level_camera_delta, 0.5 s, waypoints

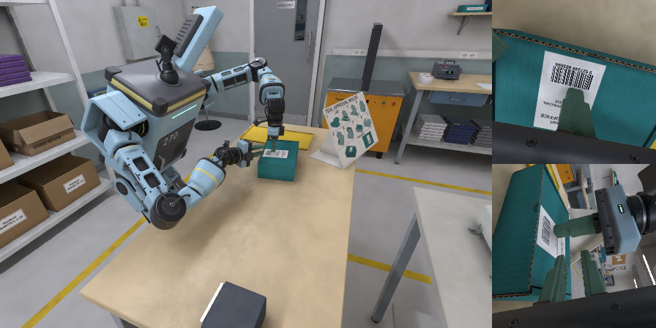R 55 519 993, 80 14 59, 12 -99 7, 20. L 119 552 1064, -1 100 -1, 23 1 97, 0. Base. Camera 650, -1 51 86, 100 2 0

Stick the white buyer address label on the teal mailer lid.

R499500500 L476512507 B500500500
